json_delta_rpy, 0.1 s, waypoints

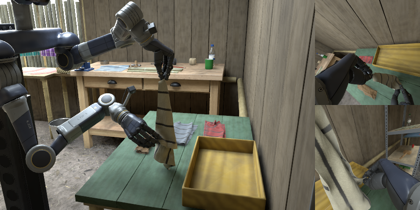R 579 -74 175, 76 19 -62, 39 -90 21, 0, tips 16 40 125, 22 52 126, 3 46 125, -13 47 122, -28 49 110. L 589 -1 383, 1 0 -100, -72 -69 0, 0, tips 15 -39 125, 22 -52 126, 4 -50 125, -12 -47 122, -28 -49 110. Base. Camera 816 -923 580, -25 92 -30, 97 26 -2

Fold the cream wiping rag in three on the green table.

{"right": {"position": {"x": 5.8, "y": -6.0, "z": 13.8}, "rotation": {"roll": -4.9, "pitch": 5.2, "yaw": 9.2}, "grip": 0.01, "thumb": {"thumb_x": 2.1, "thumb_y": 27.5, "thumb_z": -13.0}, "index": {"index_x": -2.6, "index_y": -17.9, "index_z": -8.2}, "middle": {"middle_x": 1.5, "middle_y": -7.1, "middle_z": -4.0}, "ring": {"ring_x": 0.0, "ring_y": -0.1, "ring_z": 0.0}, "little": {"little_x": 0.1, "little_y": 0.0, "little_z": 0.0}}, "left": {"position": {"x": 5.0, "y": 17.4, "z": -5.6}, "rotation": {"roll": -0.7, "pitch": -0.2, "yaw": -11.5}, "thumb": {"thumb_x": 2.5, "thumb_y": -26.3, "thumb_z": -11.5}, "index": {"index_x": -2.8, "index_y": 16.8, "index_z": -7.2}, "middle": {"middle_x": 0.4, "middle_y": 5.9, "middle_z": -3.1}, "ring": {"ring_x": 0.0, "ring_y": 0.3, "ring_z": 0.4}, "little": {"little_x": 0.1, "little_y": -0.4, "little_z": 0.0}}, "base": {"forward": -0.2, "left": -0.6, "turn_left": 0.0}}
